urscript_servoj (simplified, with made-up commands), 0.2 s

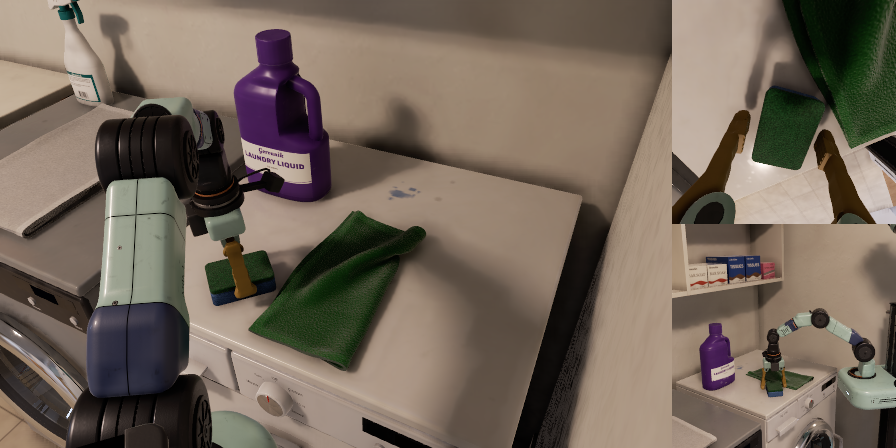R joints 13 46 74 -4 58 77, 418 -100 37, 0 -7 -100, -100 -3 0, 80. Torso joints 696. Camera -193 -84 567, 76 -21 -61, -30 -95 -4
servoj([0.2342, 0.8030, 1.3001, -0.0754, 1.0197, 1.3410])
rq_move(50)
set_torso([0.696])

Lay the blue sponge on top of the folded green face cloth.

servoj([0.2339, 0.8246, 1.3200, -0.0775, 0.9768, 1.3453])
